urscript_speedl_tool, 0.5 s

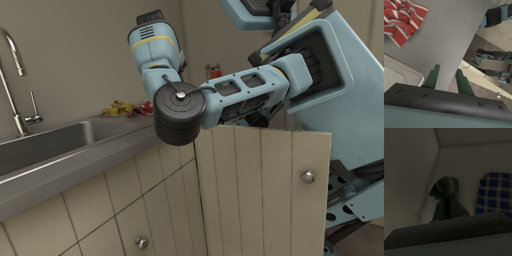R -149 450 995, -70 68 22, 30 0 95, 10. L -61 49 695, 15 88 45, 95 0 -31, 40. Base. Camera 1064, -3 26 96, 99 12 0

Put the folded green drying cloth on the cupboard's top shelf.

speedl(in_tool([0.000, 0.000, 0.000, 0.00, 0.00, 0.00]), a=5) # right
rq_move(241) # right
speedl(in_tool([0.000, 0.000, 0.000, 0.00, 0.00, 0.00]), a=5) # left
rq_move(163) # left
set_base([0.011, 0.000, 0.000])
